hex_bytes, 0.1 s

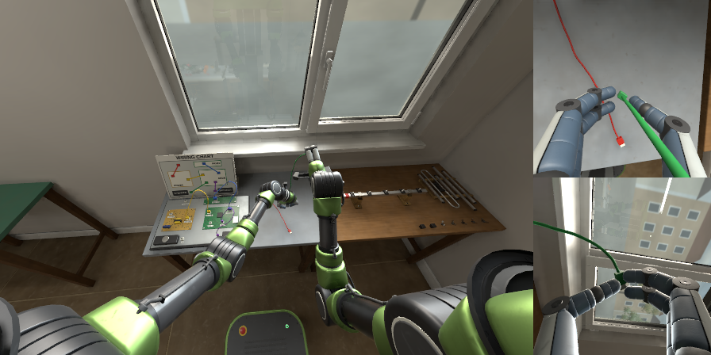R 168 453 543, -7 -1 100, -25 -97 -3, 3, tips 0 -11 129, 12 10 130, -12 9 130. L 113 825 538, 11 96 27, 99 -10 -6, 18, tips 0 18 145, 12 -17 147, -12 -17 146. Base. Camera 1668, 0 74 67, 100 0 0

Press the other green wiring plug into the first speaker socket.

800800800800800800FFF800800800800800800800800800800800800800800800DA9800800800800800800800800800800800800
